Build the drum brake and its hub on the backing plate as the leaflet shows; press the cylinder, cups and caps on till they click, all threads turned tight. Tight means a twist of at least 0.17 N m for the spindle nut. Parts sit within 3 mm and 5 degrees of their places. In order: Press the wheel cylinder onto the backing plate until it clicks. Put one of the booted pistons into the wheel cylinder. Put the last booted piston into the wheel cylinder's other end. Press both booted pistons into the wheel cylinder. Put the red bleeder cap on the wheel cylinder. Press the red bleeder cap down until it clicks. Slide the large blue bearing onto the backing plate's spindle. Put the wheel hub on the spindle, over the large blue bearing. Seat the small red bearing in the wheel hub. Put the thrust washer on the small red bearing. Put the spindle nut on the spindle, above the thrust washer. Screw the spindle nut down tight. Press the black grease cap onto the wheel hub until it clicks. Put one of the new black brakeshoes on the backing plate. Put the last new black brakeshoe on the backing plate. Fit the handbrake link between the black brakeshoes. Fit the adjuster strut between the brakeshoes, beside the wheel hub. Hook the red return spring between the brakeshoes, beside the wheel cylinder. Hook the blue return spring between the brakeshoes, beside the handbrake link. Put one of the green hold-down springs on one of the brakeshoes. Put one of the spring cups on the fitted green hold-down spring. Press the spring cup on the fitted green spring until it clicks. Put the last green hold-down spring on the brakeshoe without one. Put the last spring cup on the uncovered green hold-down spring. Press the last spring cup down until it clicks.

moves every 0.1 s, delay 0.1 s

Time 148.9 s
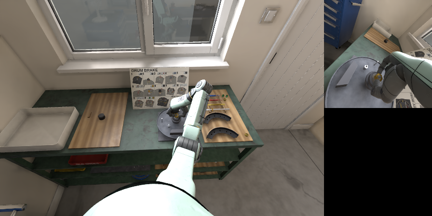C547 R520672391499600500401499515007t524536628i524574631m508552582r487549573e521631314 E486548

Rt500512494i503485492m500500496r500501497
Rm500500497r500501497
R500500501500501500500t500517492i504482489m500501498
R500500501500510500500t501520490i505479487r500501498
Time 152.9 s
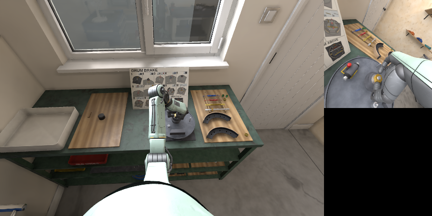C547 R521672390500600501600500503019t521528628i523581631m508553581r487549573e492644304 E486548

R499500500500493500500t501503500m500500506r500500505
R499500499500488500500m499499505
R500500499500485500500
R500500499500487500500r500500501
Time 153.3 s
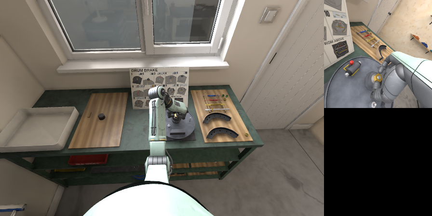C547 R521672390500600500599500516017t522531628i523582631m508552589r487548579e492646302 E486548

R500501499500493500500
hold
hold
hold
R500499500
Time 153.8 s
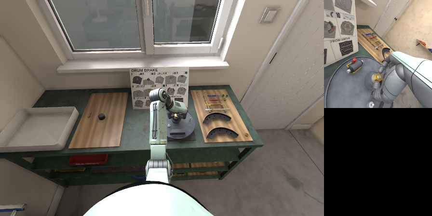C547 R521672390500600500597500525016t522531628i523582631m507552589r487548580e493648299 E486548

hold
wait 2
Rt500502500i500497500
Rt500504500i500495500
Rt500504500i500495500
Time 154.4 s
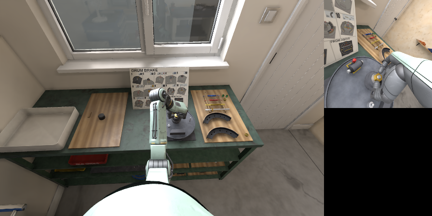C547 R521672390500600500597500525016t522532628i523581631m507552589r487548580e493648299 E486548

Rt500503500i501495500
Rt500498500i501495500
Rt500498500i500499500
Rt500502499i500497498m500500499r500500499
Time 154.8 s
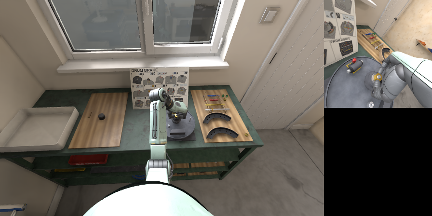C547 R521672390500600500597500525010t522534629i524576631m507552589r487548580e493648299 E486548

R500500500t500504499i500496498r500500498
R500500500m501500498
Rt501504499i501496499r500501498
Rt501505498i501495498m500501498r500501498
Ri501494498
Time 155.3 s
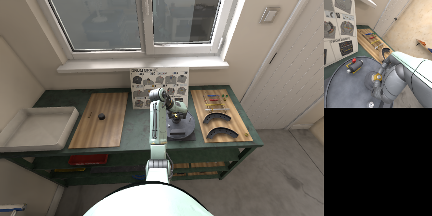C547 R521672390500600500597500525009t522535629i524574630m508552587r487549577e493648299 E486548

Rt500506498m500500498r500500499
R500500501500502500500t500506498i501493498r500500499
R500500500500507500500t500507497i501493497
R500500500500512500500
R500500500500514500500t501508497i501491496m500500499r500500499
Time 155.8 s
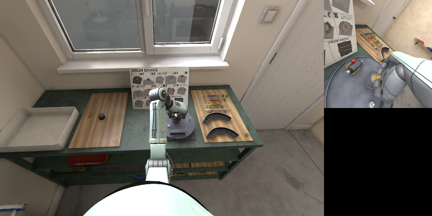C547 R521672390500600501598500520008t522536629i524574631m508552585r487549576e493647300 E486548

R500500500500513501500
R500500500499508501500t503509496i502490495
hold
Rt504511495i502489494m500500499r500500499
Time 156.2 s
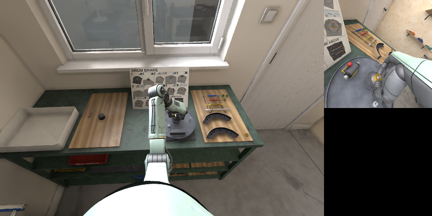C547 R521672390500600500600500503008t520536629i524574631m508552584r487549575e492644304 E486548

R500500500500500500500
Rt503507497i501492496
Rt500502499i500498499m500500501r500500501
Rt500499500i500501500
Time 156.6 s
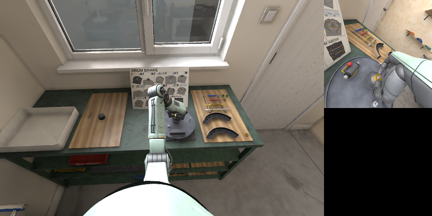C547 R521672390500600500600500503008t520536629i524575631m508552584r487549574e492644304 E486548

hold
Rt500498500i500501500
Ri500501500
Rt500496500i500504500
Rt501494501i499506500m500500502r500500502
Rt502496500m500500504r500499503
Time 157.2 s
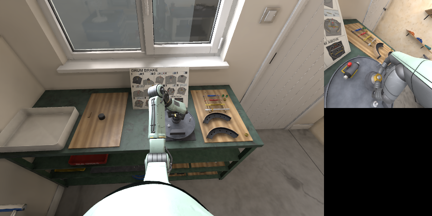C547 R521672390500600500600500503013t519533629i524577631m508552584r487549575e492644304 E486548

Rt502500500m500500504r500499503
R500500500500499500500t502502499r500500503
R500500500500495500500m500500502r500500502
R500501500500490500500
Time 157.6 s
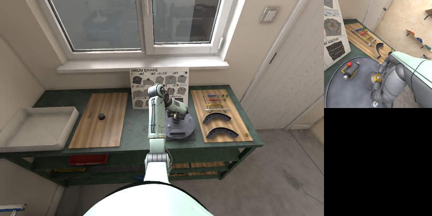C547 R521672390500600500600500503018t522530629i523582631m508552588r487548578e492644304 E486548

R500501500500489500500t500501500
R500500500500490500500
hold
hold
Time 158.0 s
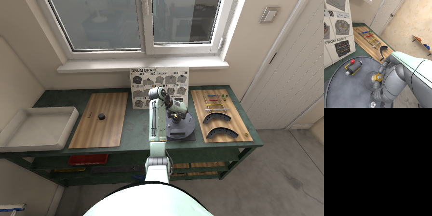C547 R521672390500600500598500518017t522531629i523582631m508552590r487548580e493647301 E486548

hold
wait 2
R499501500
hold
hold
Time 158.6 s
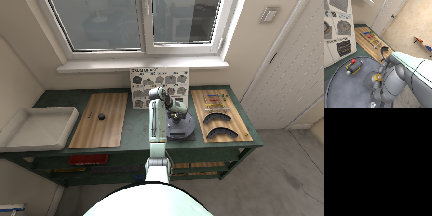C547 R521672390500600500598500519017t522531629i523582631m508552590r487548580e493647300 E486548

hold
Rt500502500i500497499
Rt500505500i501494500
hold
Ri501495500
Rt500500499i500497498
Rt501512494i502486492m500500497r500500498
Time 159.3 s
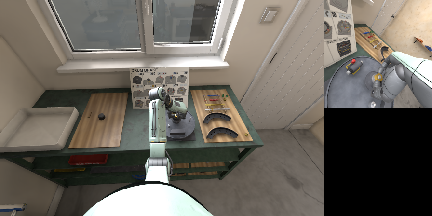C547 R521672390500600500598500519011t522534629i523577632m508552590r487548580e493647300 E486548

Rt503524488i505476485m500499496r500500496
R500500499t504530484i507471481
Rm500500496r500500496
R500500499500500500500t504531483i507469480m500500496r500500497
Rm500500496r500500497
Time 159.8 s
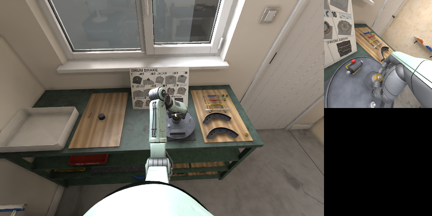C547 R521672390500600500598500520011t522534629i523577631m508551585r487548575e493647300 E486548

Rm500500496r500501497
hold
R500501500500502500500i507469479m500500497r500501497
R500501500500506500500m500501497r500501497
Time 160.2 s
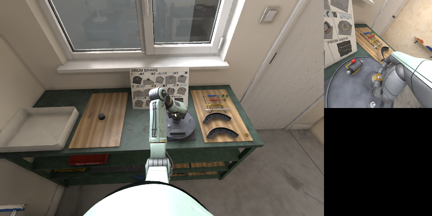C547 R521672390500600500598500520010t523535629i523578632m508552580r487549571e493647300 E486548

R500501499500510500500
R500501499500512500500
R500500499500511500500m500502499r500502499
hold
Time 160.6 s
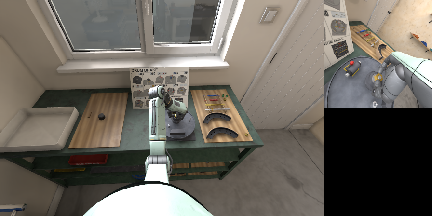C547 R521672390500600501600500509009t521536629i524577631m508553577r487550568e492645303 E486548

R500500498499503500500m500501499
hold
hold
R500500498500501501500
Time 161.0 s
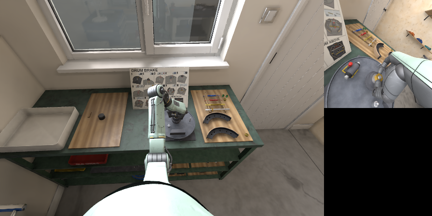C547 R521672390501600500600499503010t520537628i524577631m508554576r487552568e492644304 E486548

hold
hold
hold
Rt506528484
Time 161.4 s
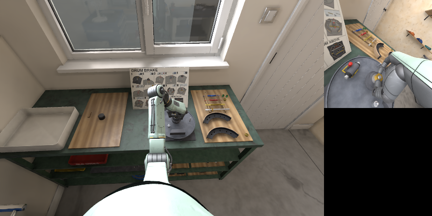C547 R521672390501600500600499504010t521537628i524577631m508554576r487552568e492644304 E486548

hold
Rt505523488i505474484
Rt502509496i502489495
Rt499500500i500501500
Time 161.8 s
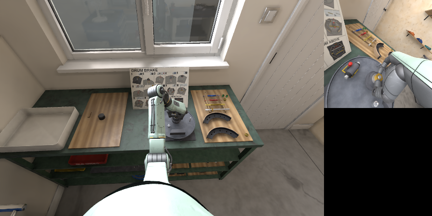C547 R521672390501600500600499503009t521537628i524577631m508554576r487552568e492644304 E486548

Rt500499500
Rt500499500
R501500500t500499500i500502500
Rt500497500i500503500
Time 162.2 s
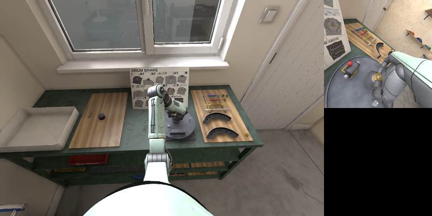C547 R521672390500600500600500503011t521535628i524578631m508554576r487552568e492644304 E486548

Rt499496500i499504500
Rt499496500
Rt500498500m500499502r500499502
R500500500500499500500t501500500i500500499m500499507r500498506
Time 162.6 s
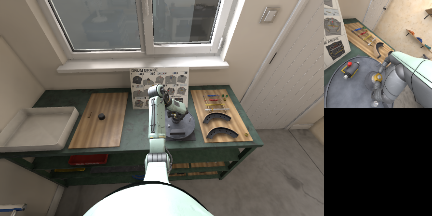C547 R521672390500600500600500503018t520531628i523582632m508554576r487552568e492644304 E486548

R500500500500494500500t502501500r500499506
R500499500500488500500m500500507r500499507
R499499500500491500500t501500500m500500507r500499506
R499500499500497500500r500498505
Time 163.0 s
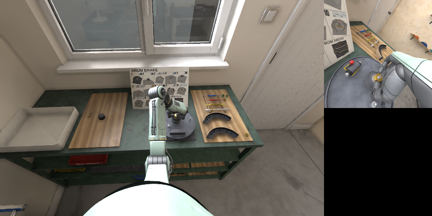C547 R521672390500600500599500514017t522531628i523582631m508553584r487550576e492646302 E486548

R500500500m500500504
hold
Rt500501500i500498500
Rt500505500i500495500
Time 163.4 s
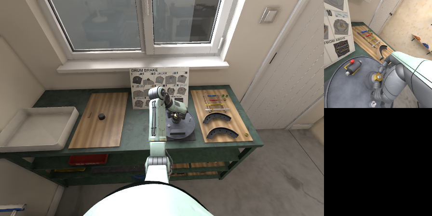C547 R521672390500600500599500515017t522531628i523582631m508553589r487548579e492646301 E486548

Ri500495500
Ri500495500
Rt500497500i501495500
Rt500499499i500498499
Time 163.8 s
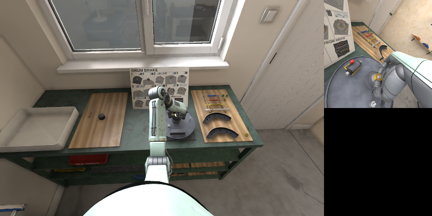C547 R521672390500600500599500514011t522535629i523577631m508553589r487548579e492646301 E486548

Rt501502499i501497498m500500498r500500499
Rt501504499i501497498r500500498
Ri500496499m500500498
Rt500503499i500496499m500500498r500500498
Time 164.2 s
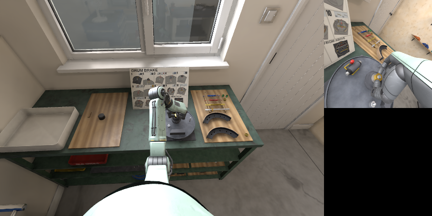C547 R521672390500600500599500514009t523535628i524575630m508553588r487548578e492646301 E486548

Rt500504499i501495499
Rt500505498i501494498m500500498r500501498
R499500500500506500500t500506498i501493498
R499501500500512500500
R499501500500509500500t501507498i501492497
